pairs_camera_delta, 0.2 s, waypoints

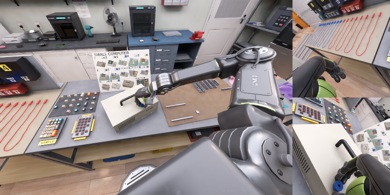R -25 42 579, 0 67 74, -89 -33 30, 20, tips 15 27 125, 24 62 125, 7 62 125, -10 40 66, -22 39 60. L -566 244 254, 0 67 74, 89 34 -30, 39, tips 15 -20 124, 23 -74 126, 6 -74 125, -10 -40 66, -21 -39 60. Base. Head -28 48. Camera 572, 0 -67 -74

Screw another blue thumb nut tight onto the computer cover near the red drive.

R: position x=-1 y=+0 z=+1 rotation rx=+0.0 ry=+0.7 rz=+0.7 grip=-4 thumb thumb_x=+0 thumb_y=+0 thumb_z=+0 index index_x=+0 index_y=-5 index_z=+0 middle middle_x=+0 middle_y=-5 middle_z=+0 ring ring_x=+0 ring_y=+0 ring_z=+0 little little_x=+0 little_y=+0 little_z=+0 | L: position x=+0 y=+1 z=+0 rotation rx=+0.0 ry=+0.1 rz=-0.1 grip=+1 thumb thumb_x=+0 thumb_y=+0 thumb_z=+0 middle middle_x=+0 middle_y=+0 middle_z=+0 ring ring_x=+0 ring_y=-1 ring_z=-1 little little_x=+0 little_y=+0 little_z=-1 | base forward=+0 left=+0 turn_left=+0.0
